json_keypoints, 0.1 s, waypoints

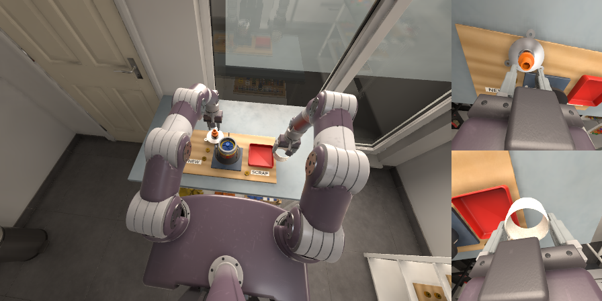R 483 -241 104, 0 0 -100, -1 -100 0, 84. L 584 143 117, 0 -1 -100, 0 -100 1, 40. Base. Head 7 60. Camera 12 8 885, 49 6 -87, 12 -99 0
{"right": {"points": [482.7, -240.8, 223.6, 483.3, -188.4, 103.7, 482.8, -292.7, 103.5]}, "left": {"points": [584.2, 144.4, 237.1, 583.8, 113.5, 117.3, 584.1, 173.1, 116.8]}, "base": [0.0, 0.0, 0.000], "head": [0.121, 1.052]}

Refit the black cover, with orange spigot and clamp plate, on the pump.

{"right": {"points": [482.9, -240.7, 224.1, 482.9, -193.6, 104.1, 482.9, -287.8, 104.2]}, "left": {"points": [582.9, 143.7, 228.9, 584.2, 113.8, 109.0, 584.6, 173.3, 108.9]}, "base": [0.3, -0.6, 0.000], "head": [0.118, 1.051]}
